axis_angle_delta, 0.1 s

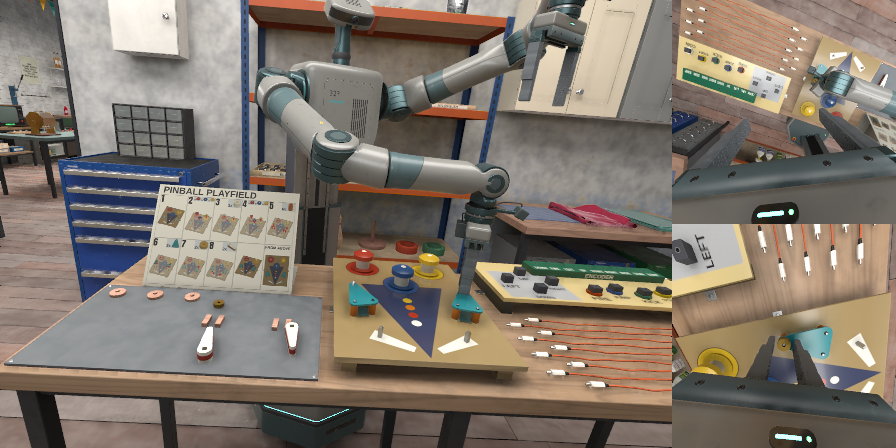R 657 55 88, -1 0 -100, 66 -75 0, 34. L 631 232 533, 0 0 -100, 0 -100 0, 128. Base. Camera 1130 -598 452, -82 48 -30, 48 87 7

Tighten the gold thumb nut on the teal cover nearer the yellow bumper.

right position: -0.1 0.0 0.0; rotation: 0.01 -0.01 1.00 39.0
left position: 0.0 0.0 0.0; rotation: 0.82 0.57 -0.01 0.1
base: 0.0 0.0 0.0
